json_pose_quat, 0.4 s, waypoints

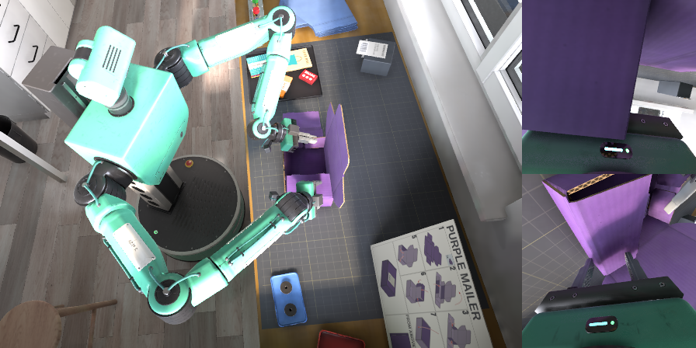R 670 9 88, 26 62 -74, -30 78 54, 59. L 596 213 66, 85 32 -43, -36 93 -1, 2. Base. Camera 700 -398 1101, -21 37 -90, 94 33 -8
{"right": {"position": [0.670, 0.009, 0.088], "rotation": [0.176, -0.104, 0.928, 0.312], "gripper": 0.059}, "left": {"position": [0.596, 0.213, 0.066], "rotation": [0.527, -0.157, 0.830, 0.094], "gripper": 0.002}, "base": [0.000, 0.000, 0.000]}

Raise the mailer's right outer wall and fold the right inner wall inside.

{"right": {"position": [0.667, 0.019, 0.071], "rotation": [0.218, -0.155, 0.955, 0.130]}, "left": {"position": [0.597, 0.213, 0.062], "rotation": [0.533, -0.155, 0.827, 0.091], "gripper": 0.000}}
